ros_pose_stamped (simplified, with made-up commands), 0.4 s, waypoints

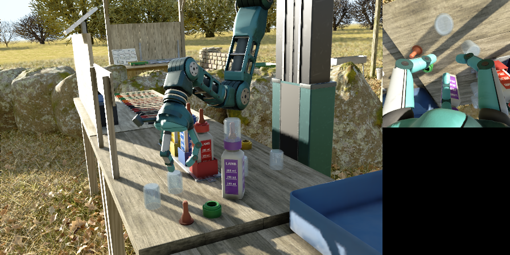R 463 239 917, 0 -1 -100, -71 -70 1, 47, tips 0 -32 152, 27 16 152, -28 16 152. Base. Camera 740 1091 1250, -34 -90 -26, -93 37 -5
pose: {position: {x: 0.4628, y: 0.2389, z: 0.9170}, orientation: {x: 0.923, y: -0.384, z: -0.001, w: 0.004}}
gripper: {position: 0.0471}
thumb: {thumb_x: 0.0000, thumb_y: -0.0321, thumb_z: 0.1520}
index: {index_x: 0.0273, index_y: 0.0158, index_z: 0.1522}
middle: {middle_x: -0.0277, middle_y: 0.0160, middle_z: 0.1524}
base: {forward: 0.0000, left: 0.0000, turn_left: 0.000}

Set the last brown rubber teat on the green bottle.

pose: {position: {x: 0.4814, y: 0.3424, z: 0.8808}, orientation: {x: 0.948, y: -0.318, z: 0.001, w: 0.000}}
gripper: {position: 0.0475}
thumb: {thumb_x: 0.0000, thumb_y: -0.0322, thumb_z: 0.1520}
index: {index_x: 0.0276, index_y: 0.0156, index_z: 0.1521}
middle: {middle_x: -0.0276, middle_y: 0.0163, middle_z: 0.1523}
base: {forward: -0.0003, left: 0.0000, turn_left: 0.000}
